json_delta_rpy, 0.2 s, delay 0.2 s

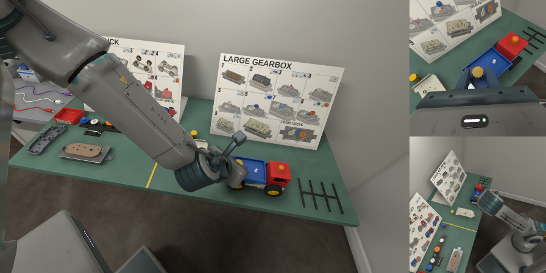R 569 -14 94, 75 -5 -66, -7 -100 0, 36. Camera 266 -128 550, 51 42 -75, 67 -74 5

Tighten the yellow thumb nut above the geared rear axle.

{"arm": {"position": {"x": 0.1, "y": -0.2, "z": 11.8}, "rotation": {"roll": 0.0, "pitch": 0.3, "yaw": -0.2}, "grip": 0.34}}
